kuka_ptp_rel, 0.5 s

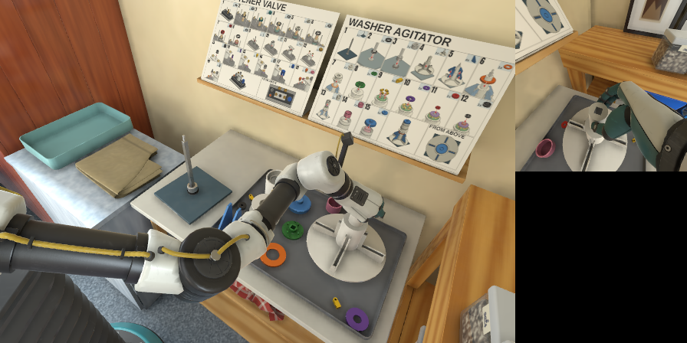R joints 10 63 60 18 -62 115, 361 -827 252, 47 -24 -85, -46 -89 0, 32, tips 14 23 124, 23 70 125, 5 69 125, -10 41 57, -21 40 52. Torso joints 426. Base. Camera -150 -572 820, 73 4 -68, 8 -100 3

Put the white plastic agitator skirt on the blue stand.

PTP_REL {A1 -1.18, A2 2.60, A3 14.47, A4 4.40, A5 -5.46, A6 -4.52}
GRIP(16.6)
SET_middle({middle_x 0.8, middle_y 0.9, middle_z 0.3})
SET_ring({ring_x 0.3, ring_y 1.8, ring_z -0.8})
SET_little({little_x -0.4, little_y 1.0, little_z -0.7})
